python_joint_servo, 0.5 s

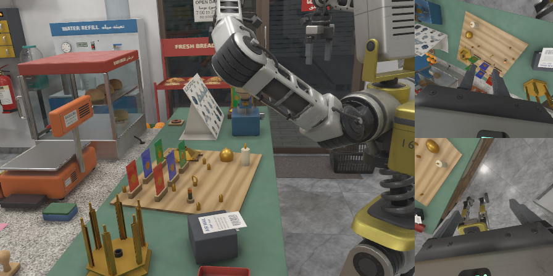R joints 154 37 -126 89 -43 101 -139, 389 -217 416, 0 0 -100, 0 -100 0, 110. L joints 152 51 -113 94 -55 92 -94, 416 236 449, 33 -20 -92, -62 69 -38, 36. Torso joints 462. Base. Camera -345 942 603, 72 -60 -34, -65 -76 -5
right.servo_j([2.694, 0.647, -2.197, 1.554, -0.750, 1.769, -2.433])
right.gripper.move(0.110)
left.servo_j([2.660, 0.895, -1.978, 1.633, -0.955, 1.608, -1.648])
left.gripper.move(0.036)
torso.move(0.462)
base.move(0.000, 0.000, 0.000)

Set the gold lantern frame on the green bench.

right.servo_j([2.694, 0.646, -2.196, 1.554, -0.750, 1.770, -2.433])
left.servo_j([2.655, 1.163, -2.101, 1.709, -1.099, 1.715, -1.187])
